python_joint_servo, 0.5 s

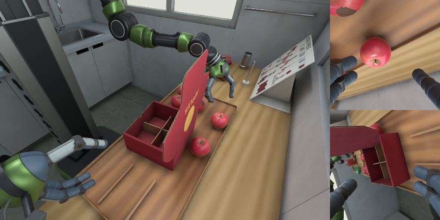R joints 31 18 73 95 -104 92, 573 -267 221, 24 77 -59, -17 -56 -81, 79, tips 0 -49 146, 12 47 147, -12 47 146. L joints 6 24 67 -9 -39 -129, 749 244 123, 39 -34 -86, 74 67 7, 77, tips 0 48 146, 12 -47 147, -12 -46 147. Torso joints 706. Base. Camera 787 -343 528, -35 66 -67, 88 47 1
right.servo_j([0.547, 0.318, 1.282, 1.652, -1.812, 1.613])
right.gripper.move(0.079)
right.move_thumb(0.000, -0.049, 0.146)
right.move_index(0.012, 0.047, 0.147)
right.move_middle(-0.012, 0.047, 0.146)
left.servo_j([0.097, 0.419, 1.174, -0.151, -0.689, -2.250])
left.gripper.move(0.077)
left.move_thumb(0.000, 0.048, 0.146)
left.move_index(0.012, -0.047, 0.147)
left.move_middle(-0.012, -0.046, 0.147)
torso.move(0.706)
base.move(0.000, 0.000, 0.000)

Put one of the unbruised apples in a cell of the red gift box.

right.servo_j([0.547, 0.318, 1.283, 1.652, -1.813, 1.613])
right.gripper.move(0.078)
right.move_index(0.012, 0.047, 0.146)
right.move_middle(-0.012, 0.048, 0.146)
left.servo_j([0.076, 0.470, 0.988, -0.097, -0.561, -2.108])
left.gripper.move(0.078)
left.move_middle(-0.012, -0.047, 0.147)
